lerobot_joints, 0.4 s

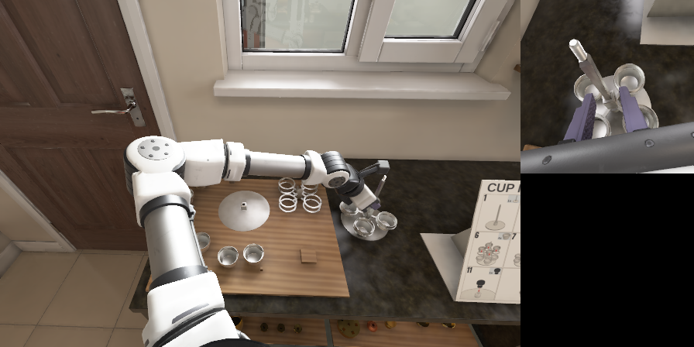R joints -16 98 104 111 96 30 -11, 612 -441 106, 3 -71 -71, -100 -3 -1, 32. Torso joints 638. Base. Head -15 43. Camera 250 -22 635, 71 -19 -68, -26 -97 0
{"j1.pos": -16.1, "j2.pos": 97.5, "j3.pos": 103.5, "j4.pos": 111.1, "j5.pos": 96.2, "j6.pos": 30.0, "j7.pos": -10.8, "grip.pos": 29, "t1.pos": 637.9, "forward.pos": 0.0, "left.pos": 0.0, "turn_left.pos": 0.0, "pan.pos": -15.1, "tilt.pos": 42.9}

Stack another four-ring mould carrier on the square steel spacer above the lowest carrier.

{"j1.pos": -24.7, "j2.pos": 96.0, "j3.pos": 98.9, "j4.pos": 111.3, "j5.pos": 80.8, "j6.pos": 34.8, "j7.pos": 10.0, "grip.pos": 29, "t1.pos": 637.8, "forward.pos": -0.1, "left.pos": -0.1, "turn_left.pos": 0.0, "pan.pos": -15.1, "tilt.pos": 42.9}
